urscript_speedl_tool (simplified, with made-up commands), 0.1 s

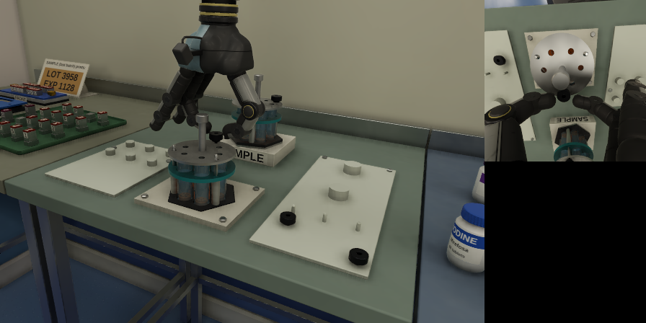R -37 192 604, 0 100 0, -85 0 53, 27, tips 0 -28 158, 30 111 168, 0 22 160, -30 111 168. Camera 295, 2 37 93, 100 -4 0

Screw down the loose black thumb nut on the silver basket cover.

speedl(in_tool([0.008, 0.003, 0.000, -0.05, -0.04, -1.92]), a=5)
rq_move(210)
set_thumb([0.000, 0.000, 0.000])
set_index([0.000, -0.010, 0.013])
set_middle([0.000, 0.000, 0.000])
set_ring([0.000, 0.000, 0.000])
